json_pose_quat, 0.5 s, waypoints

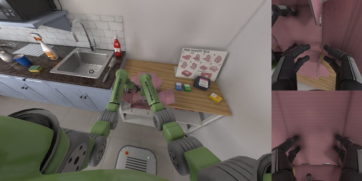R 574 24 817, 0 1 -100, -100 -6 0, 100, tips 19 -58 147, 18 59 146, -18 58 147, -18 -58 146. L 608 126 860, 22 -26 -94, 0 96 -27, 35, tips 18 26 146, 18 -26 146, -18 -29 147, -18 28 147. Base. Camera 105 14 1540, 60 10 -80, 17 -99 0
{"right": {"position": [0.574, 0.024, 0.817], "rotation": [0.002, -0.730, 0.684, 0.003], "gripper": 0.100, "thumb": [0.019, -0.058, 0.147], "index": [0.018, 0.059, 0.146], "middle": [-0.018, 0.058, 0.147], "ring": [-0.018, -0.058, 0.146]}, "left": {"position": [0.608, 0.126, 0.860], "rotation": [0.108, -0.014, 0.985, -0.135], "gripper": 0.035, "thumb": [0.018, 0.026, 0.146], "index": [0.018, -0.026, 0.146], "middle": [-0.018, -0.029, 0.147], "ring": [-0.018, 0.028, 0.147]}, "base": [0.000, 0.000, 0.000]}

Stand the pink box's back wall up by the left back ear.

{"right": {"position": [0.569, 0.022, 0.804], "rotation": [-0.002, -0.729, 0.684, 0.002], "thumb": [0.019, -0.057, 0.147], "index": [0.018, 0.058, 0.147], "middle": [-0.018, 0.057, 0.147], "ring": [-0.018, -0.051, 0.147]}, "left": {"position": [0.678, 0.129, 0.861], "rotation": [0.142, -0.009, 0.981, -0.134], "gripper": 0.036, "index": [0.018, -0.025, 0.147], "middle": [-0.018, -0.027, 0.147], "ring": [-0.018, 0.026, 0.147]}}
